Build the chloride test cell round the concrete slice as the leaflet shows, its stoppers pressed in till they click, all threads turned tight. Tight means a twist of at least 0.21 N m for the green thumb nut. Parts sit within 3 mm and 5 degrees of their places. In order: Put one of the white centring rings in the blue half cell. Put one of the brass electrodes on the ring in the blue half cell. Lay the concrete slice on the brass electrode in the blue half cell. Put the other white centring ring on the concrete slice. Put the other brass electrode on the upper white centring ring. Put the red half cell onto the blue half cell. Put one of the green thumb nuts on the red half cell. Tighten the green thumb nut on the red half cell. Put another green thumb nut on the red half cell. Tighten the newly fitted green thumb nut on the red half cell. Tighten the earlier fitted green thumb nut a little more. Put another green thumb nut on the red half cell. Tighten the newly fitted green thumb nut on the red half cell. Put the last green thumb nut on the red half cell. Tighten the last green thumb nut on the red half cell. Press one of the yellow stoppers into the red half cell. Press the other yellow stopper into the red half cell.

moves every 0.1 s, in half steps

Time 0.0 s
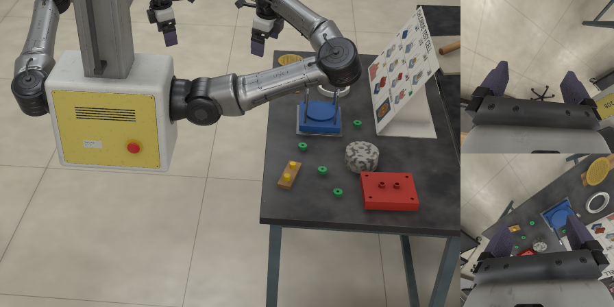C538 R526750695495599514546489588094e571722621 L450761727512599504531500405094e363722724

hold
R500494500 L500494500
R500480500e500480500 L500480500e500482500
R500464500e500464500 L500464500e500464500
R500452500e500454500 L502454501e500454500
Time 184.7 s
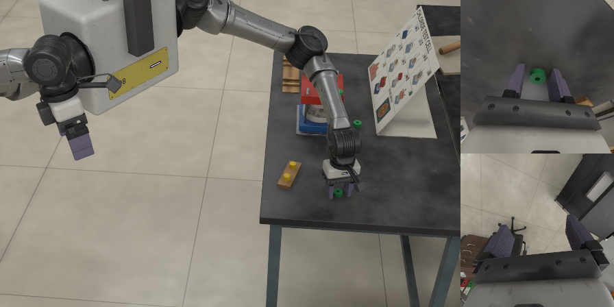C538 R426703508514599496545489411094e340675516 L579827613500600500402500479044e556746683

L500504500
hold
L500500500500500500473
hold
hold
hold
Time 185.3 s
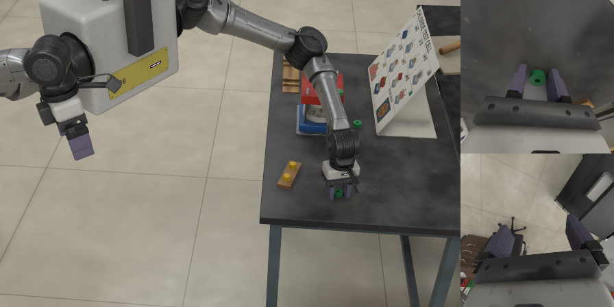C538 R426703509514599496545489411094e340675516 L578827613500600500402500479033e556747683

hold
hold
hold
hold
L500486500
L501470503500498500500
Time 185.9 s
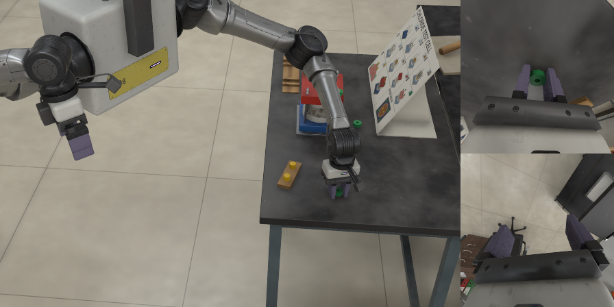C538 R426703508514599496545490411094e340675516 L578825613500600500402500479027e556746684

L500446512500490500500
L496432523500480500500
L492436537500472500500
L489450545500466500500
L487460548502462501500
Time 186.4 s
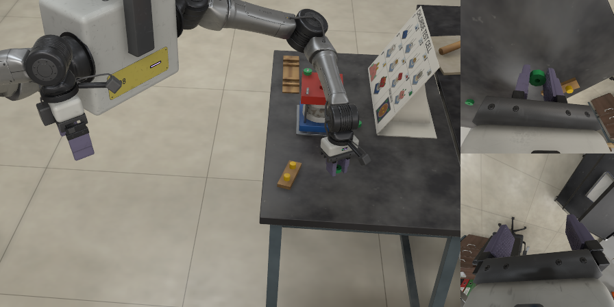C538 R426703509514599496545490411094e340675516 L577810622501600500410500457027e557738695

L489462549502460501500
L489462549499462502500
L489462549499462502500
L490464548500462500500
L490464548500462500500
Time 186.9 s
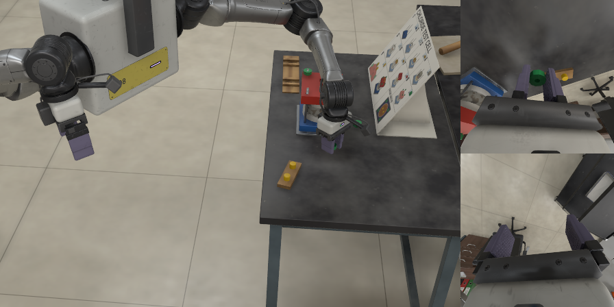C538 R426703509514599496545490411094e340675516 L574800635500600500431500427027e554732710

L489464549500462500500
L489464549502462501500
L489464549502462501500
L490464548500462500500
L489468549500460500500
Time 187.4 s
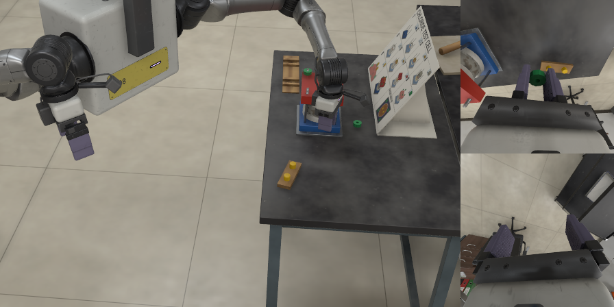C538 R426703508514599496545489411094e340675516 L571790648500600500462500407027e549723723

L488472551500460500500
L488474551500462500500
L487474553499462502500
L489478554499462502500
L488482556500462500500
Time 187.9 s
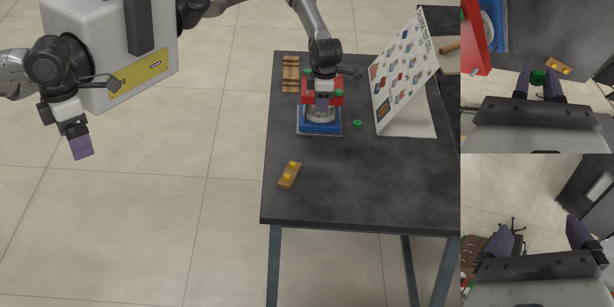C538 R426703509514599496545490411094e340675516 L567783663500600499498499400027e541714735

L488486556502462501500
L487488557502462501500
L487490557500462500500
L487492560500462500500
L487496560500462500500
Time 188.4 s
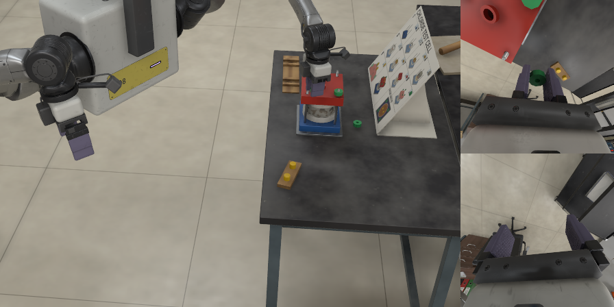C538 R426703509514599496545490411094e340675516 L564780679500600500534500406027e531704745

L488498558500462500500e458472531
L487506557500464500500
L486512555500466500500
L491520539500476500500
L497522521500488500500
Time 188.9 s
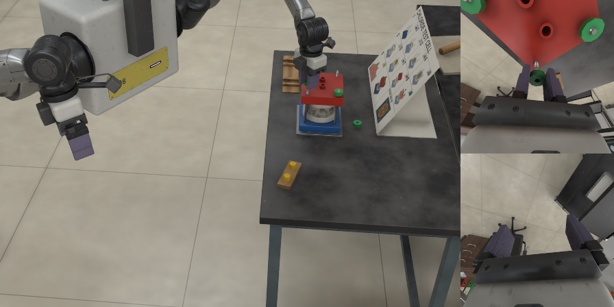C538 R426703509514599496545490411094e340675516 L561783692500600500559500420027e522697752

L499514506
L499504502502498501500
hold
L503500499500500500500
hold
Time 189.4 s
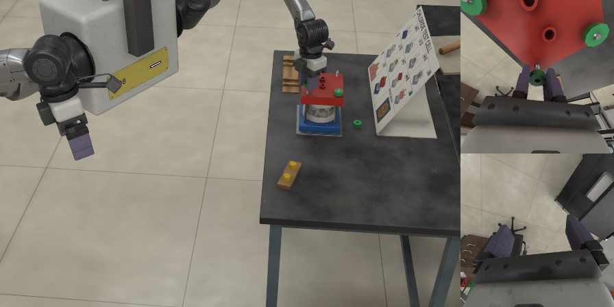C538 R426703509514599496545489411094e340675516 L561784692500600500560500420027e522697751

L500506500
L500510500
L502512501
L502510501
L500506500
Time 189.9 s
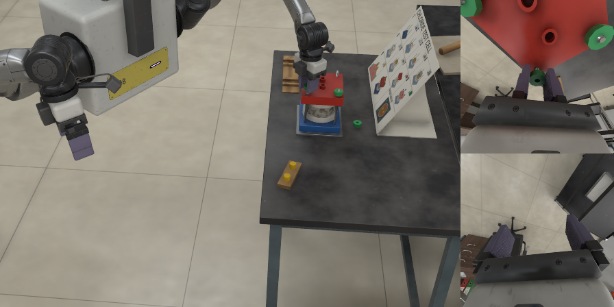C538 R426703508514599496545489411094e340675516 L561787692500600500560500420027e523698751

hold
hold
L500506500
L500512500
L500514500
L500512500500504500500
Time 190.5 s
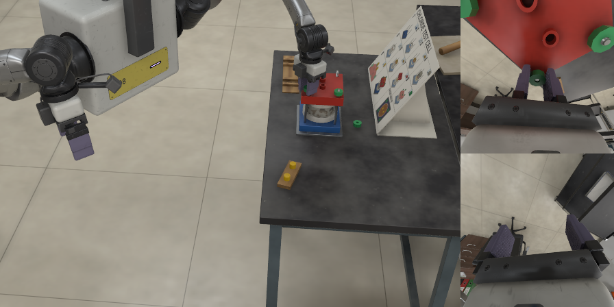C538 R426703509514599496545489411094e340675516 L561789692500600500560500420027e524699750

L500506500500528500500
L502504501500556500500
L502504501500584500500
L502504501500602500500
L502504501500610500500
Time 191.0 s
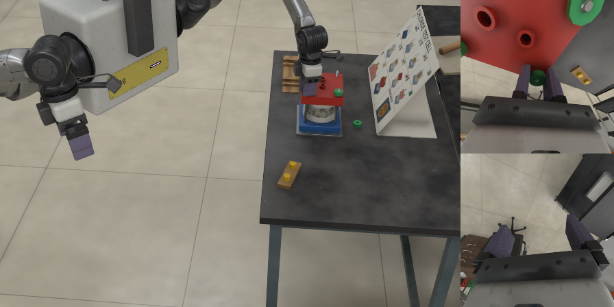C538 R426703509514599496545489411094e340675516 L561790692500600500507500400026e525698750

L502504501500612500500e499506502
L502504501500614500500
L502504501500614500500
L502504501500612500500
L502504501500612500500
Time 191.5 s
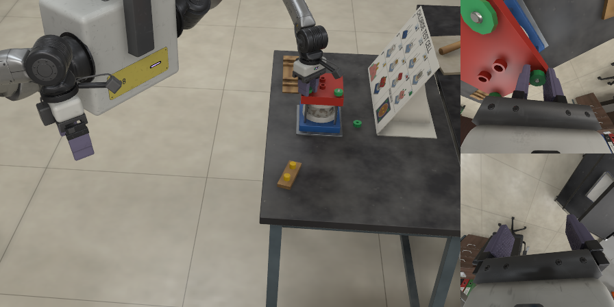C538 R426703509514599496545490411094e340675516 L561790692500600500417500444026e525698750

L502504501500612500500
L502504501500612500500
L502504501500612500500
L502504501500614500500
L502504501500614500500e499506502
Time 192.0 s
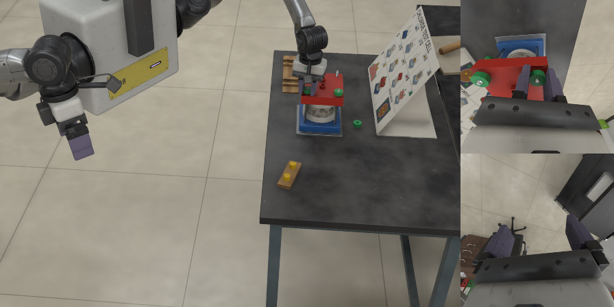C538 R426703509514599496545490411094e340675516 L561790692500600500410500543026e525697749

L502504501500612500500
L502504501500612500500
L502504501500612500500
L502504501500612500500
L502504501500612500500
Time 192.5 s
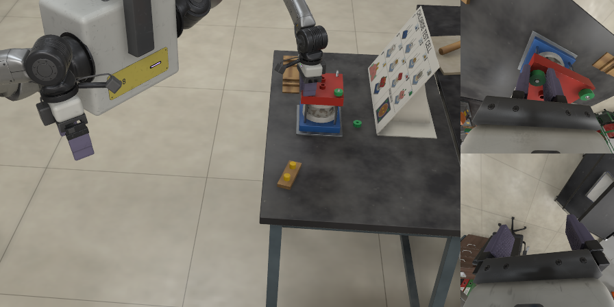C538 R426703509514599496545489411094e340675516 L561790692500600500492500600026e525697749

L502504501500614500500
L502504501500610500500
L502504501500594500500
L502504501500572500500
L502504501500542500500e498506503
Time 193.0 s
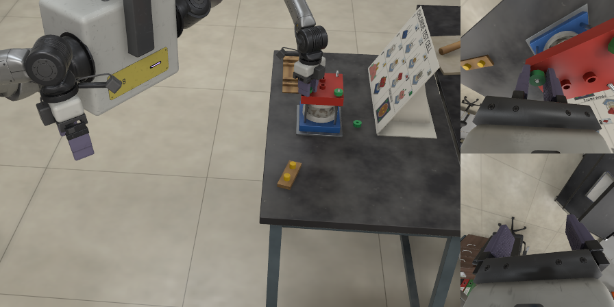C538 R426703509514599496545489411094e340675516 L561790692500600500569500572026e526696749

hold
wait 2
L502504501500500500510
L502504501500500500507
hold
hold
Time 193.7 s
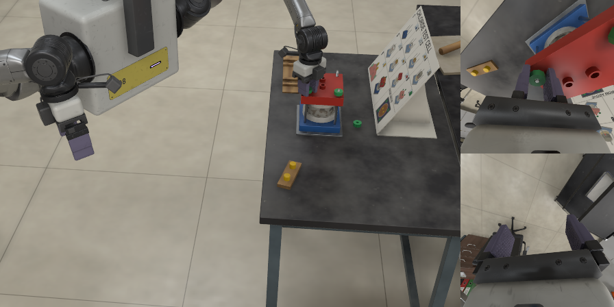C538 R426703509514599496545490411094e340675516 L561790692500600500577500564032e525697749

hold
hold
L500500500500482500500
L500500500500448500500
L500500500500416500500
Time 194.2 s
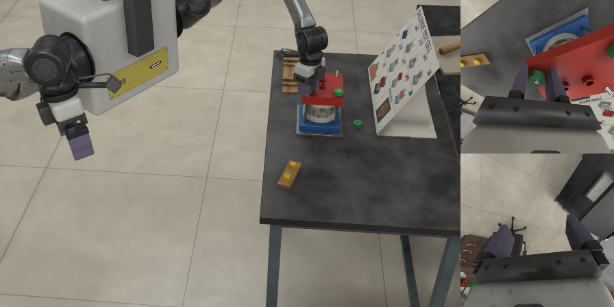C538 R426703509514599496545489411094e340675516 L561790692500600500558500582033e526697749

L500500500500398500500
L500500500500392500500
L500500500500390500500
L500500500500388500500
L500500500500388500500e495508504
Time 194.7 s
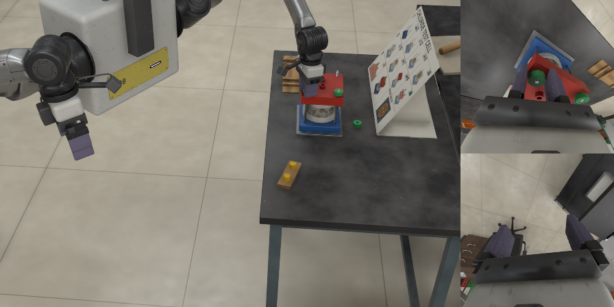C538 R426703509514599496545489411094e340675516 L561790692500600500461500592033e526697749

L500500500500390500500
L498500499500390500500
L500498500500388500500
L500500500500388500500
L500500500500388500500
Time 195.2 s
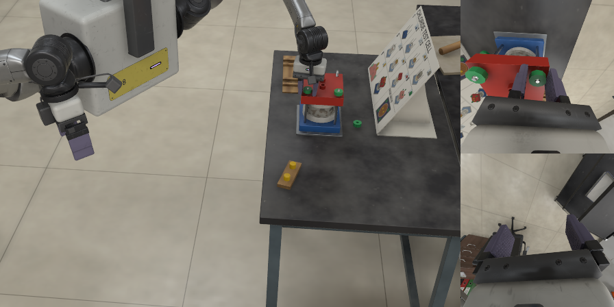C538 R426703508514599496545489411094e340675516 L561790692500600500403500522033e525698749

L500500500500390500500
L500500500500390500500
L500500500500390500500
L500500500500388500500e499506502
L500500500500388500500
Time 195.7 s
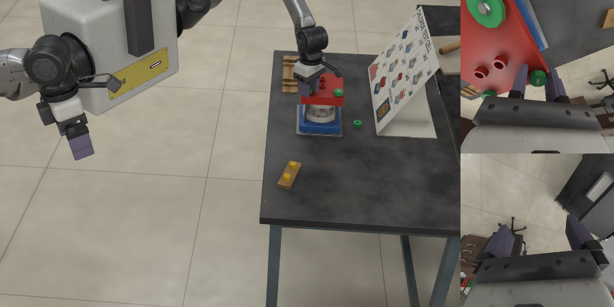C538 R426703509514599496545489411094e340675516 L561790692500600500440500420033e525698750

L501500498500390500500
L500502500500390500500
L500500500500388500500
L500500500500388500500e495508504
L500500500500390500500
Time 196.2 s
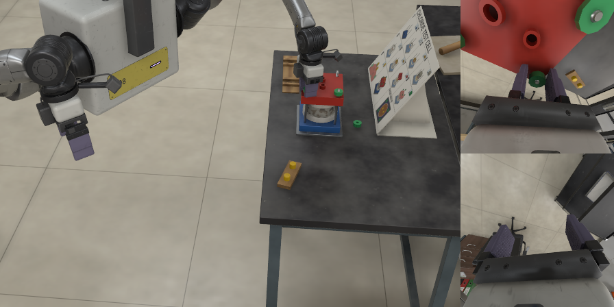C538 R426704509514599496545490411094e340675516 L561790692500600499538499408033e525699750

L500500500500390500500
L500500500502388501500
L500500500502388501500
L500500500500394500500
L500500500500404500500
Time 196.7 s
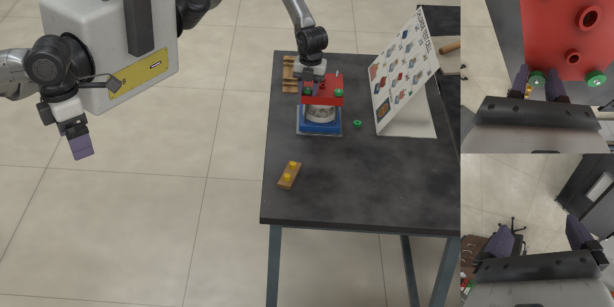C538 R426703509514599496545489411094e340675516 L561790692500600500599500483033e524700750

L500500500500430500500
L500500500500468500500
hold
L500500500500500500500
L500500500500500500483
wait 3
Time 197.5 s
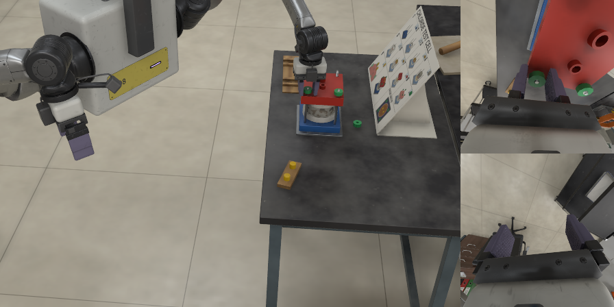C538 R426703509514599496545489411094e340675516 L561790692500600500600500506033e524700750

hold
hold
hold
hold
L500500500500520500500
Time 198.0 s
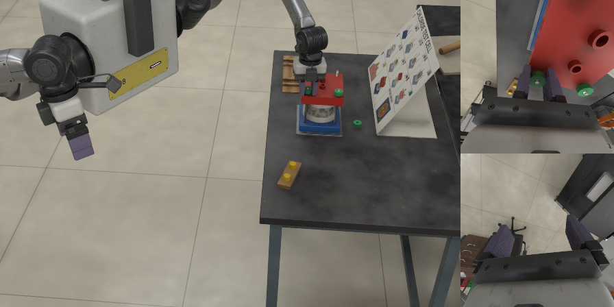C538 R426703509514599496545490411094e340675516 L561790692500600500600500504025e524699750

L500500500500554500500
L500500500500584500500e500504500
L500500500500600500500
L500500500500608500500
L500500500500612500500
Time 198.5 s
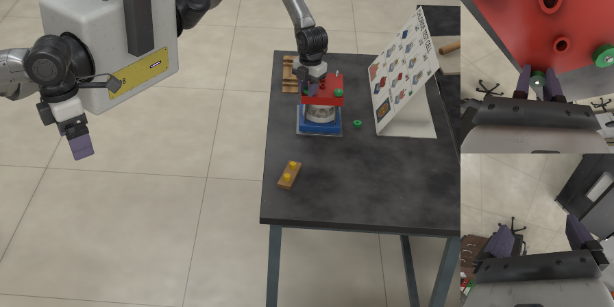C538 R426703509514599496545489411094e340675516 L561790692500600500569500428025e525699750

L500500500500612500500
L500500500500610500500
L500500500500610500500e500500500
L500500500500612500500
L500500500500612500500
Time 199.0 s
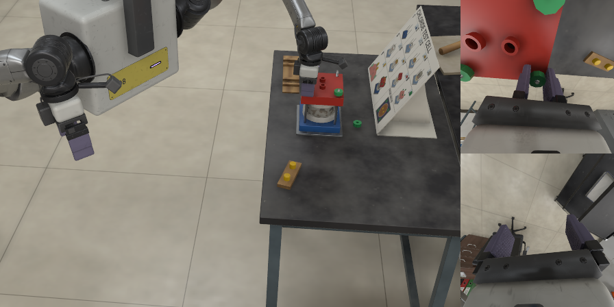C538 R426703509514599496545490411094e340675516 L561790692500600500472500404025e525699750

L500500500500612500500
L500500500500612500500e500502500
L500500500500610500500
L500500500500610500500
L502500501500612500500
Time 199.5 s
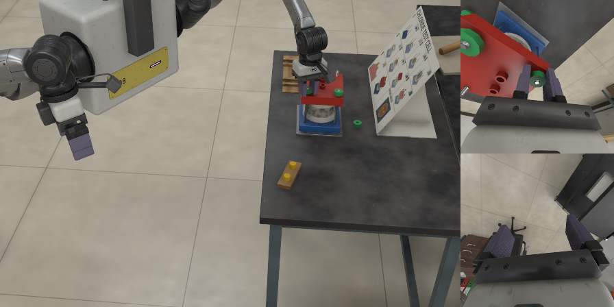C538 R426703509514599496545489411094e340675516 L561791692500600500403500476025e525698749

L502500501500612500500
L502500501500610500500
L502500501500610500500e500500500
L502500501500612500500
L502500501500612500500
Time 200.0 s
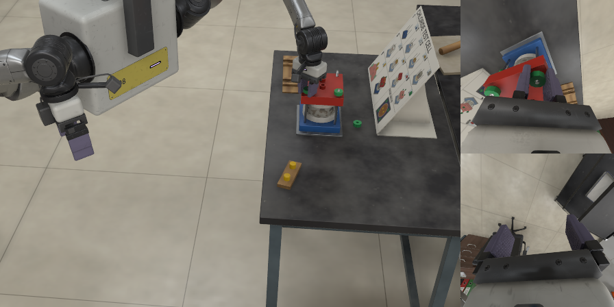C538 R426703508514599496545490411094e340675516 L561791692500600500430500572025e525698749

L502500501500610500500
L502500501500612500500e500502500
L502500501500612500500
L502500501500612500500
L502500501500610500500
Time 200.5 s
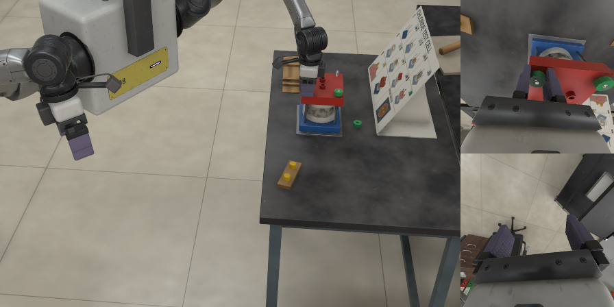C538 R426703508514599496545489411094e340675516 L561791692500600500527500596025e526697749

L502500501500606500500
L502500501500596500500
L502500501500570500500
L502500501500532500500
L502500501500508500500
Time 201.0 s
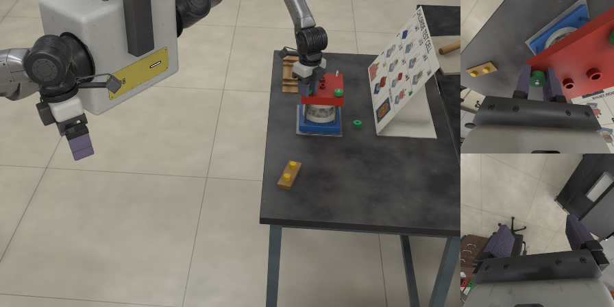C538 R426703508514599496545489411094e340675516 L561791692500600500577500563025e526696748

hold
hold
L502500501500498500510
L502500501500498500508
hold
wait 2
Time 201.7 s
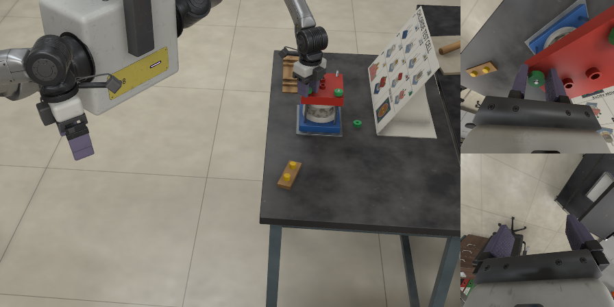C538 R426703509514599496545489411094e340675516 L561791692500600500577500563033e526696748

hold
L499500497500480500500e499506502
L499500497500446500500
L500500500500418500500
L499500502500400500500
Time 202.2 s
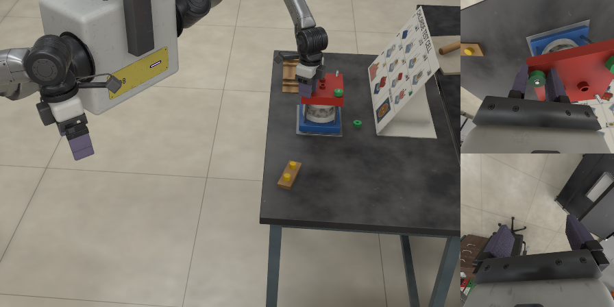C538 R426703509514599496545489411094e340675516 L561791692500600500550500587033e526697749

L500500500500392500500
L500500500500390500500e495508504
L500500500500388500500
L500500500500388500500
L500500500500390500500
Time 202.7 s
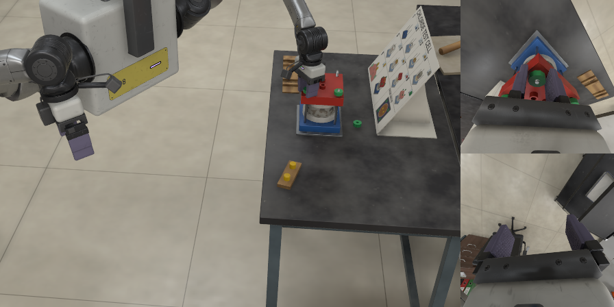C538 R426703509514599496545490411094e340675516 L561791692500600500442500582033e525698749

L500500500500390500500
L500500500500388500500
L500500500500388500500
L500500500500390500500
L500500500500390500500
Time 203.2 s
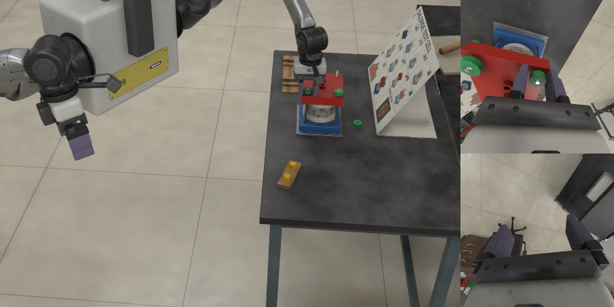C538 R426703509514599496545489411094e340675516 L561791692500600500400500492033e525698749

L500500500500388500500e494508506
L500500500500388500500
L500500500500388500500
L500500500500390500500
L500500500500390500500
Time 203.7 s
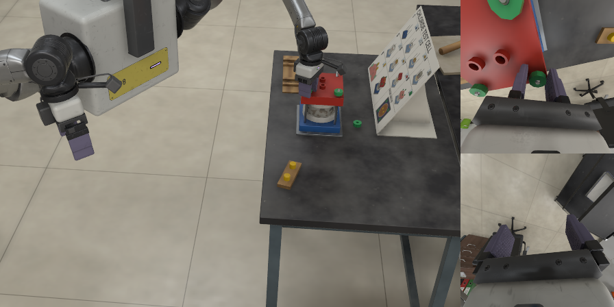C538 R426703509514599496545489411094e340675516 L561791692500600500457500410033e525699750

L500500500500388500500
L500500500500388500500
L500500500500390500500
L500500500500390500500
L500500500500388500500e499506502
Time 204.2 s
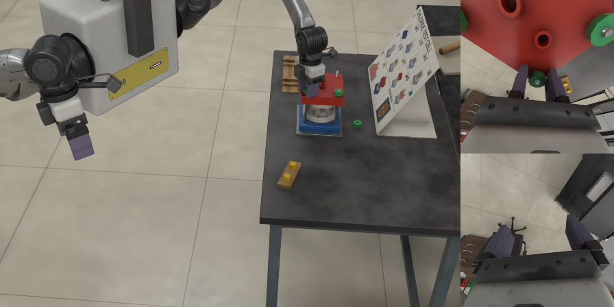C538 R426703509514599496545489411094e340675516 L561791692500600500556500417033e525699750

L500500500500388500500
L501500498500390500500
L500502500501394503500
L500500500500404500500
L499500502500430500500
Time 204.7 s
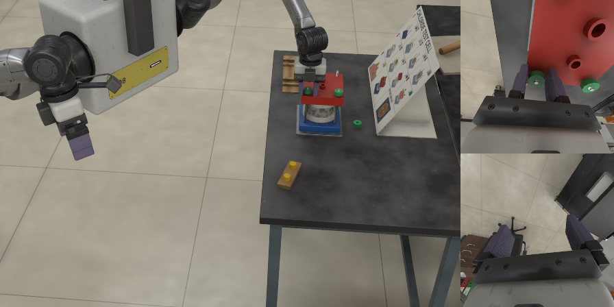C538 R426703509514599496545490411094e340675516 L561791692500600500600500498033e525700750

L499500502500468500500
L500500500500492500500
hold
L500500500500500500483
L500500500
hold
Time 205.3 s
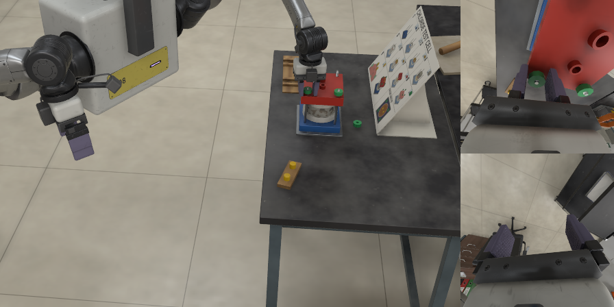C538 R426703509514599496545489411094e340675516 L561791692500600500600500506030e525699750

hold
hold
hold
L500500500500520500500
L500500500500554500500e496508502
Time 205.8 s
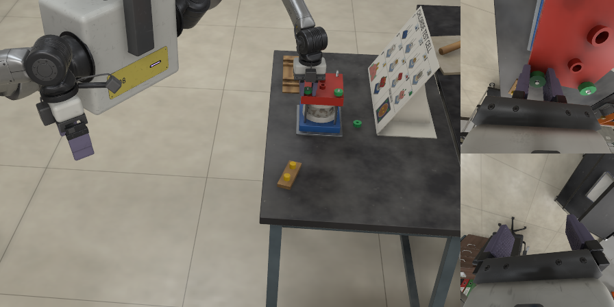C538 R426703509514599496545489411094e340675516 L561791692500600500600500495026e525699750

L500500500500584500500
L500500500500602500500
L500500500500608500500
L500500500500610500500
L500500500500612500500
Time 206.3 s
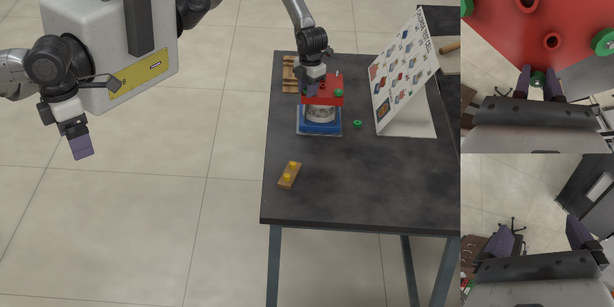C538 R426703508514599496545489411094e340675516 L561791692500600500561500421026e525700750

L500500500500612500500
L500500500500610500500
L500500500500610500500
L500500500500612500500
L500500500500612500500e499502502
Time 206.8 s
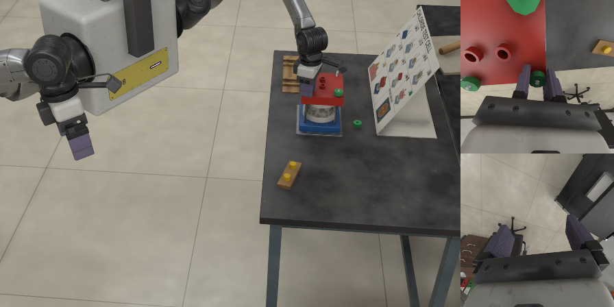C538 R426703509514599496545489411094e340675516 L561791692500600500453500412026e525698749

L500500500500612500500
L502500501500612500500
L502500501500610500500
L502500501500610500500
L502500501500612500500
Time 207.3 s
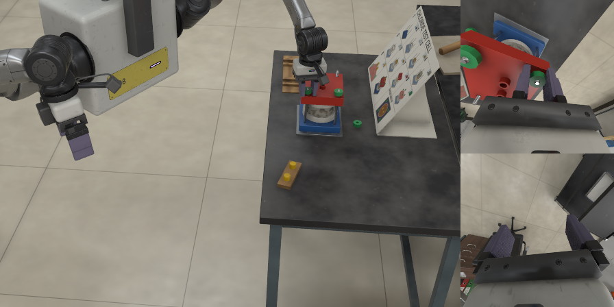C538 R426703508514599496545490411094e340675516 L561791692500600500400500496026e526698749

L502500501500612500500e500502500
L502500501500612500500
L502500501500610500500
L502500501500610500500
L502500501500612500500
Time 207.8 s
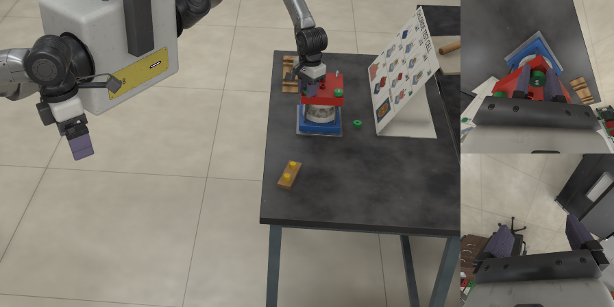C538 R426703508514599496545489411094e340675516 L561791692500600500446500584026e526698749

L502500501500612500500
L502500501500610500500e500502500
L502500501500610500500
L502500501500612500500
L502500501500606500500
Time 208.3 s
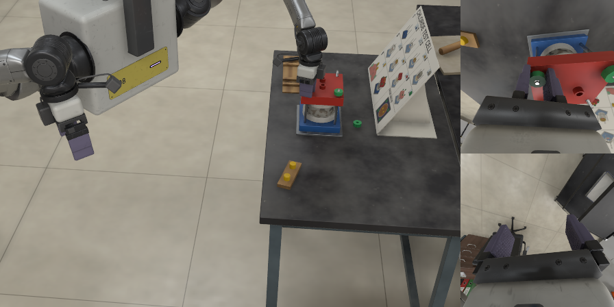C538 R426703508514599496545489411094e340675516 L561791692500600500545500589026e526697749

L502500501500596500500
L502500501500570500500
L502500501500534500500
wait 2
L502500501500498500510
L502500501500498500508
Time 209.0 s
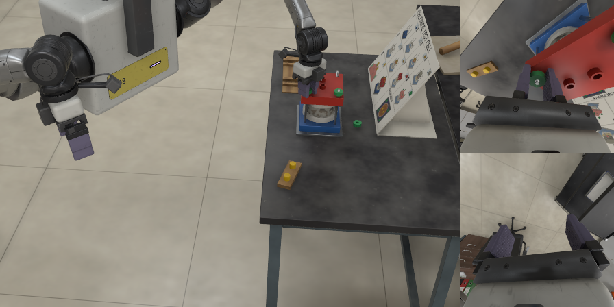C538 R426703508514599496545489411094e340675516 L561791692500600500578500563025e526697748

hold
hold
hold
L498500499
L498500499500496500500
